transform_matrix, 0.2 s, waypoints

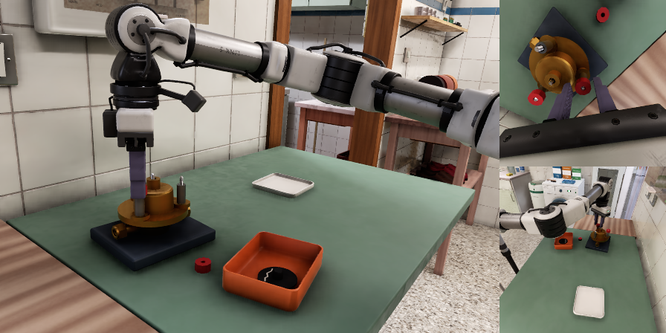R 770 249 975, 0 1 -100, -74 67 1, 35. Base. Camera 322 626 1183, 53 -80 -29, -83 -56 5
matrix: -0.673 -0.740 -0.003 0.770 -0.740 0.673 0.005 0.249 -0.002 0.006 -1.000 0.975; gripper: 0.035
base: 0.000 0.000 0.000

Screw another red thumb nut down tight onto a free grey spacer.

matrix: -0.674 -0.739 -0.004 0.770 -0.739 0.674 0.005 0.249 -0.001 0.006 -1.000 0.975; gripper: 0.000
